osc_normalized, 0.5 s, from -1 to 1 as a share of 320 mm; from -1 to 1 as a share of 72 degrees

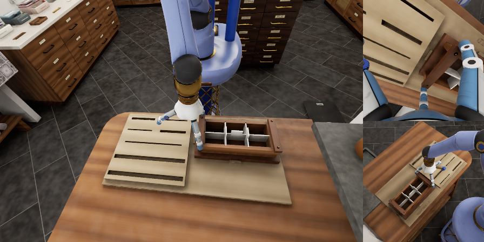R 499 -8 89, -1 -3 -100, 2 100 -3, 142, tips 0 -110 127, 73 42 146, -76 45 144. Base. Camera 884 56 610, -62 -14 -77, -13 99 -8

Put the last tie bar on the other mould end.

[0.001, -0.001, -0.009, 0.000, 0.000, 0.000, -0.99, 0.000, 0.000, 0.000, 0.087, 0.039, -0.050, -0.072, 0.030, -0.043, 0.000, 0.000, 0.000]
